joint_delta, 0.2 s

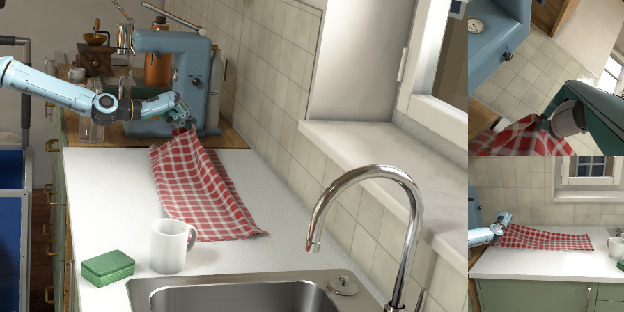R joints -71 -39 95 47 127 24 -130, 396 747 119, 0 81 -59, 0 59 81, 0, tips 18 47 149, 20 65 150, 8 53 75, -12 51 67, -26 50 60. Camera 2249 284 711, -89 30 -34, 28 95 11

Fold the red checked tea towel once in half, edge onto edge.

Rt501514495i502484494m500500500r500500500l500500500
